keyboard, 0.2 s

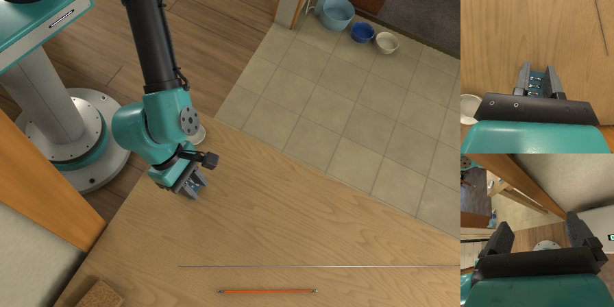R -516 624 208, 82 56 -13, -41 41 -82, 94. L -11 735 252, 51 80 -31, -52 0 -86, 25. Camera 767, 8 91 41, 100 -9 0

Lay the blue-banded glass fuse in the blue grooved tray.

L> a4 r18 w5
